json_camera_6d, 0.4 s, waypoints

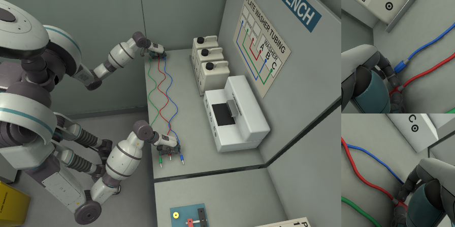R -4 228 1107, 8 78 62, 99 -11 2, 0, tips 24 43 132, 27 72 134, 8 54 87. L -95 -444 1563, 0 28 96, -99 16 -5, 0, tips 24 -43 132, 28 -72 134, 9 -54 88. Base. Camera 1894, -1 -56 -83
{"right": {"position": [-0.004, 0.228, 1.107], "rotation": [-0.080, -0.616, 0.784, 0.994, -0.108, 0.016], "gripper": 0.000, "thumb": [0.024, 0.043, 0.132], "index": [0.027, 0.072, 0.134], "middle": [0.008, 0.054, 0.087]}, "left": {"position": [-0.095, -0.444, 1.563], "rotation": [0.166, 0.947, -0.276, -0.986, 0.159, -0.047], "gripper": 0.000, "thumb": [0.024, -0.043, 0.132], "index": [0.028, -0.072, 0.134], "middle": [0.009, -0.054, 0.088]}, "base": [0.000, 0.000, 0.000]}

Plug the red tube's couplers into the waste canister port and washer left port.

{"right": {"position": [-0.001, 0.205, 1.087], "rotation": [-0.095, -0.611, 0.786, 0.993, -0.116, 0.030], "gripper": 0.001, "thumb": [0.025, 0.052, 0.129], "index": [0.029, 0.063, 0.130], "middle": [0.008, 0.054, 0.080]}, "left": {"position": [-0.088, -0.455, 1.532], "rotation": [0.151, 0.949, -0.277, -0.989, 0.145, -0.043], "gripper": 0.000, "thumb": [0.026, -0.053, 0.129], "index": [0.029, -0.062, 0.130], "middle": [0.009, -0.054, 0.081]}, "base": [0.000, 0.000, 0.000]}
